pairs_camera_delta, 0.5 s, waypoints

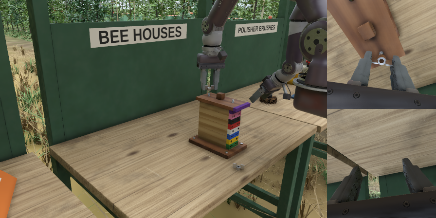R 452 -53 1319, -37 55 75, -82 19 -54, 76. L 176 -88 1066, 0 94 34, -99 4 -10, 37. Base. Camera 514, 0 -94 -34

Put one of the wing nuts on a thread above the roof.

R: position x=+0 y=+0 z=+0 | L: position x=+1 y=+14 z=+8 rotation rx=+0.1 ry=+0.0 rz=+0.0 grip=-10 | base forward=+0 left=+0 turn_left=+0.0
